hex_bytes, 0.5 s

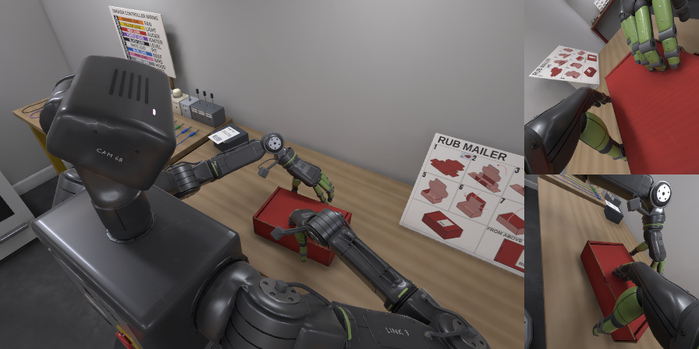R 60 714 573, -8 99 9, -16 -10 98, 96, tips 15 -13 123, 21 106 124, 4 108 124, -13 107 122, -28 105 102. L 118 729 756, 19 98 5, -84 14 52, 96, tips 15 12 123, 21 -101 126, 4 -107 125, -13 -107 121, -28 -104 102. Base. Camera 797, -4 64 77, 100 6 0

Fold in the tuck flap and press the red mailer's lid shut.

7068765908247DC6CF57B80291D8178006E880C7F971C80080070A80180975184971C8414838097ED7085107F86F780F7FC8D88118008FA80380090A8048088B984A800800800
